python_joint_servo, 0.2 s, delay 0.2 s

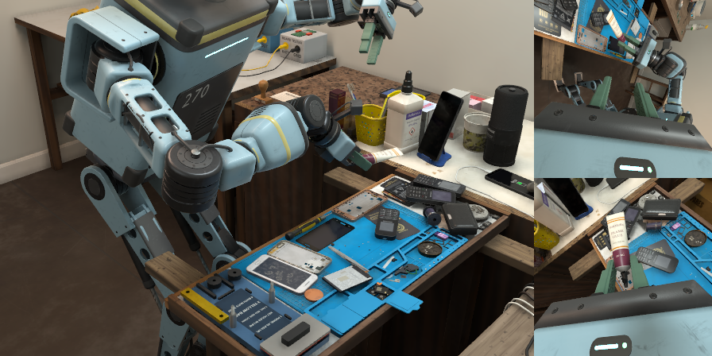R joints 97 30 -83 117 -133 53 44, 486 43 906, 40 63 -67, 78 -61 -11, 25. L joints 93 72 -42 122 122 -76 -135, 412 225 1089, 9 -72 -69, -14 -70 70, 41. Torso joints 400. Base. Camera 945 -1145 1535, -45 76 -47, 86 51 0
right.servo_j([1.690, 0.516, -1.452, 2.041, -2.321, 0.932, 0.765])
right.gripper.move(0.025)
left.servo_j([1.621, 1.251, -0.733, 2.125, 2.124, -1.318, -2.355])
left.gripper.move(0.041)
torso.move(0.400)
base.move(0.000, 0.000, 0.000)

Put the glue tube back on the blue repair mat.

right.servo_j([1.741, 0.279, -1.501, 1.814, -2.286, 1.244, 0.932])
right.gripper.move(0.023)
left.servo_j([1.622, 1.250, -0.733, 2.124, 2.125, -1.320, -2.354])
